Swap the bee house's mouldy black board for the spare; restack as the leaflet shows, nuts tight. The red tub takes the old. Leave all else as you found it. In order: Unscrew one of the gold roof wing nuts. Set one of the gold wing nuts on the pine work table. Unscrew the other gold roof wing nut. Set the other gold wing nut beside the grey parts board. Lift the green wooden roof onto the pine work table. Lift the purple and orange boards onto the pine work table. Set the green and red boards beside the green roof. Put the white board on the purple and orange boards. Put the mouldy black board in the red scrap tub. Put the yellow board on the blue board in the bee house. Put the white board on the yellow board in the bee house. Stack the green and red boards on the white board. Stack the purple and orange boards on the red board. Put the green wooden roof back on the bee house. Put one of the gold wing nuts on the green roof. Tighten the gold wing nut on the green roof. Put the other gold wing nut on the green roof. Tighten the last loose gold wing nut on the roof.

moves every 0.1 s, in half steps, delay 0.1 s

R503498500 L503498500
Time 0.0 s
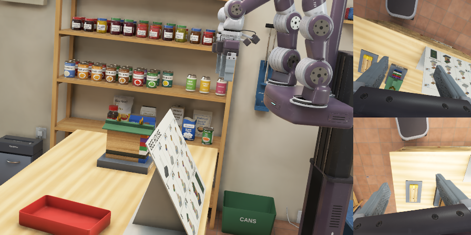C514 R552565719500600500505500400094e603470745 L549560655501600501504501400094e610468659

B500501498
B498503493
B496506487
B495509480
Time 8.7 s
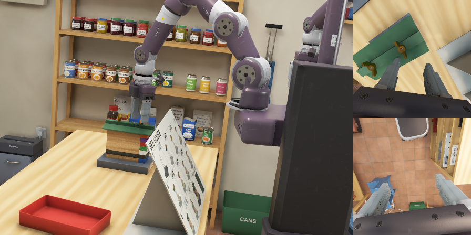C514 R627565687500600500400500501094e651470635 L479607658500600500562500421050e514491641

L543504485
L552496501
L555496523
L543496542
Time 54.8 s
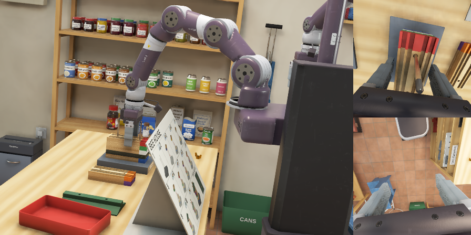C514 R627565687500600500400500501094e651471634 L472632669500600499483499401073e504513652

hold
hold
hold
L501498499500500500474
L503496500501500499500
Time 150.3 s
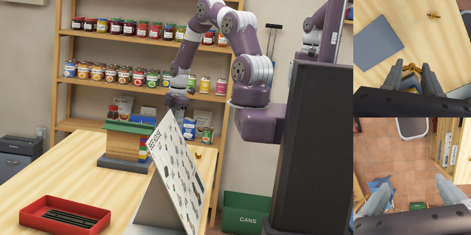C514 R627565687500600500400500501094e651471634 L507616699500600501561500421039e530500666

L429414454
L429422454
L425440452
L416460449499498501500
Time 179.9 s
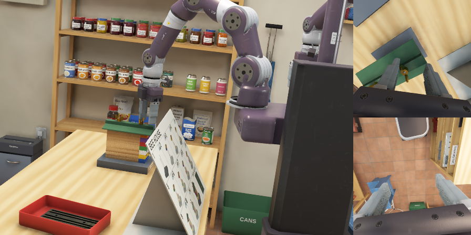C514 R627565687501600500400501501094e651471634 L488609667499600499562500421051e522492645

L503498446
L476498446
L457498455
L447498483
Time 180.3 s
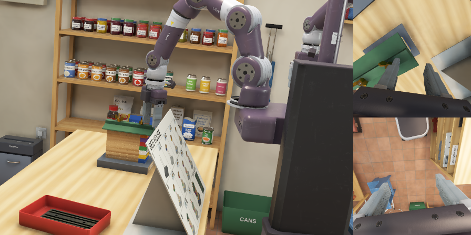C514 R627565687500600500400500501094e651471634 L487609658500600500561500421051e519492640

L451498512
L474498537
L495498548
L498498542
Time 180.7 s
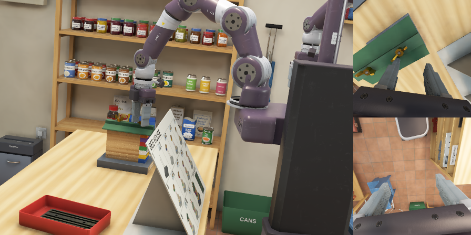C514 R627565687501600500400501501094e651471634 L479609661500600500561499421050e517495643

L494498529
L502506520
L513512515501492501500
L514510506501454501500
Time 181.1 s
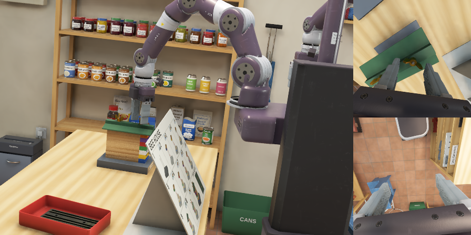C514 R627565687500600500400501501094e651471634 L479610668500600499562499422051e516497646

L507502502501412501500
L503498497503390500500
L501498499503384500500
L501498499501384501500
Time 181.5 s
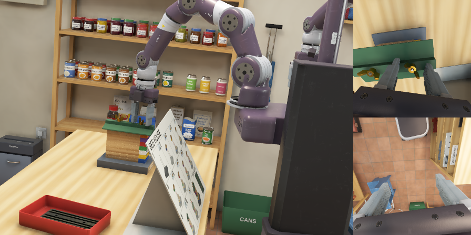C514 R627565687500600500400500501094e651471634 L480611668500600500596500473051e516497646

L501498499500392500500
L503496497500432500500
L503496497501474501500
hold
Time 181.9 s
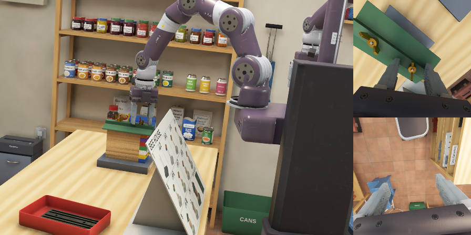C514 R627565687501600500400501501094e651471634 L480611668500600500594500534051e517497646

L501498499500500500500
hold
hold
L503498497500500500460
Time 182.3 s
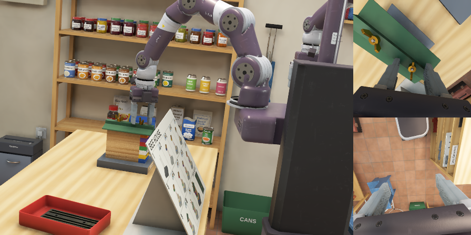C514 R627565687500600500400501501094e651471634 L480611668500600500594500534051e516497646

L504496496
hold
L503496497500508500500
L503496497500544500500
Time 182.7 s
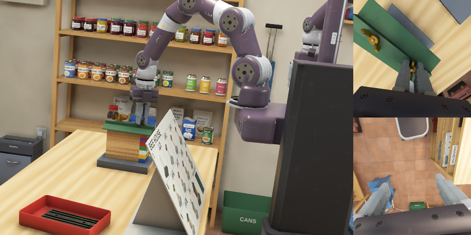C514 R627565687501600500400501501094e651471634 L480611668500600500594500534015e517497646

L503496497500584500496
L503496497500604500505
L501496499500608500500
L503496500499608501500
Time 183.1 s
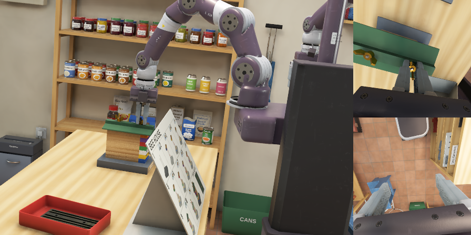C514 R627565687501600500400501501094e651471634 L480611668500600500597500476014e517497646

L503496500499608501500
L504496499497610500500
L504496499499610499500
L504496499499610499500
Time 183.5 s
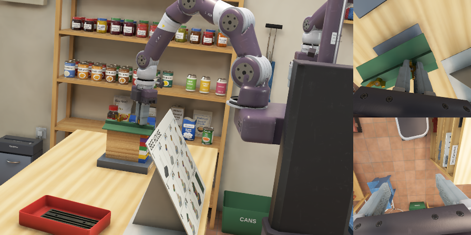C514 R627565687501600500400501501094e651471634 L480611668499600500551500414014e517497646

L504496499499610499500
L503496497497610500500
L503496497497610500500
L503496497499610501500
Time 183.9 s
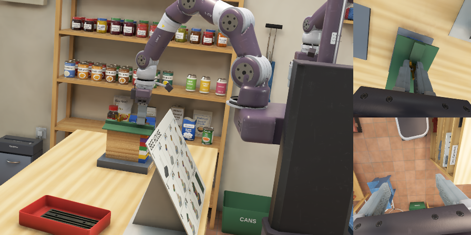C514 R627565687501600500400501501094e651471634 L480611668500600500476500403014e517497646

L503496497500610500500
L503496497497610500500
L503496497497606500500
L503496497497582500500
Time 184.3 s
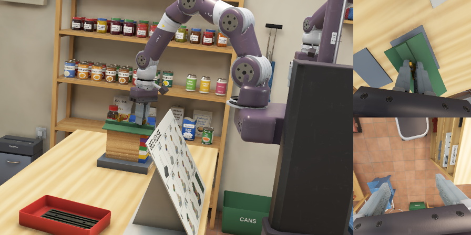C514 R627565687501600500400501501094e651471634 L480611668500600500415500448014e517497646

L503496497499556501500
L503496497499542501500
L503496497500538500500
L503496497499538499500
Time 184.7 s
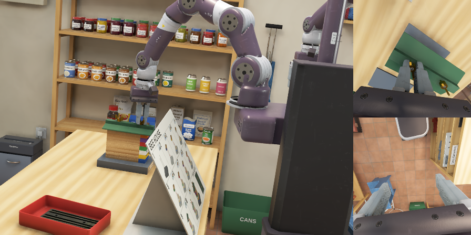C514 R627565687501600500400501501094e651471634 L480611668500600500401500484014e516497646

L503496497499538501500
L503496497499540501500
L503496497499540501500
L503496497499538501500
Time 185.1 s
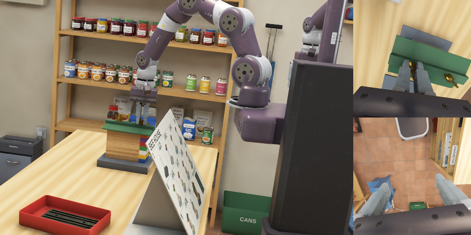C514 R627565687501600500400501501094e651471634 L480611668500600500401500510014e516497646

L503496497499538501500
L503496497499540501500
L503496497499540501500
L503496497497540500500
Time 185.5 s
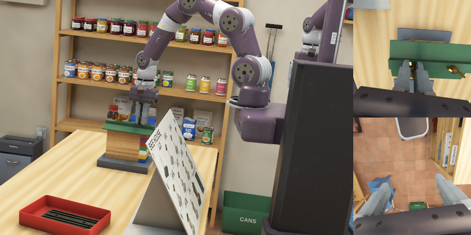C514 R627565687501600500400501501094e651471634 L480611668500600500407500536014e517497646

L503496497497540500500
L503496497499538501500
L503496497499538501500
L503496497499540501500
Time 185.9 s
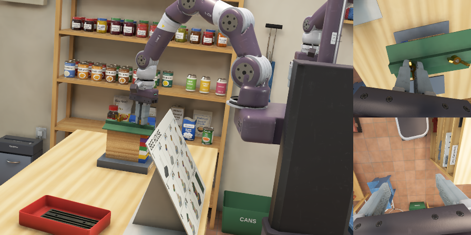C514 R627565687501600500400501501094e651471634 L480611668500600500419500558014e516497646

L503496497499540501500
L503496497499540501500
L503498497500494500500
L503498500500482500490
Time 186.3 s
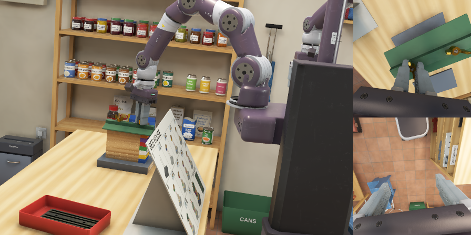C514 R627565687501600500400501501094e651471634 L480611668500600500432500574018e516497646

L504498499500494500494
hold
hold
L503498497500506500540
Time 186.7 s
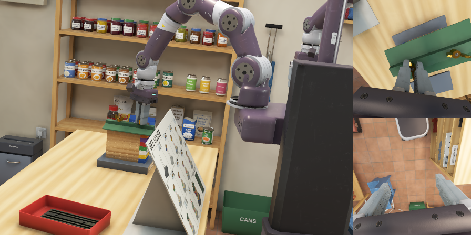C514 R627565687501600500400501501094e651471634 L480611668500600500425500566014e516497646

L503498497501506501540
L501496499501502501516
hold
hold
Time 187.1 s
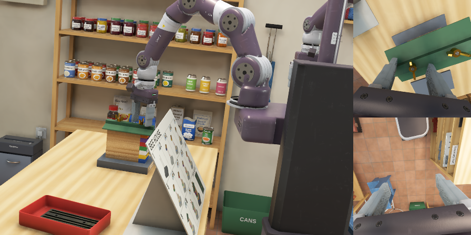C514 R627565687500600500400500501094e651471634 L481611668499600500426500567060e517497646

hold
L501494499
L501478499
L504458499
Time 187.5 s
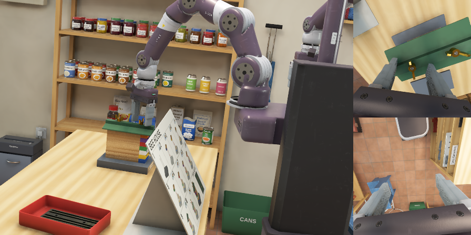C514 R627565687501600500400501501094e651471634 L480609668499600500426499568060e517496646

L510442502500494500500
L515440511500482500500
L528452526501462499500
L542468538501444499500
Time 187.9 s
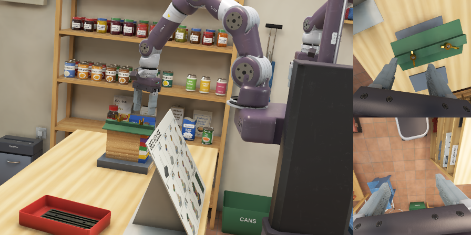C514 R627565687501600500400501501094e651471634 L483598671499600500418499557060e523489644

L549480545500434497500
L551484548500430497500
L551486548501428499500
L553486547500428500500
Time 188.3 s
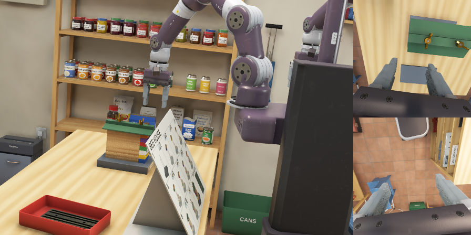C514 R627565687501600500400501501094e651471634 L493595681500600500401500511060e530487648

L553484547501428499500
L551484548501430499500
L550486546501432499500
L546486542501438499500
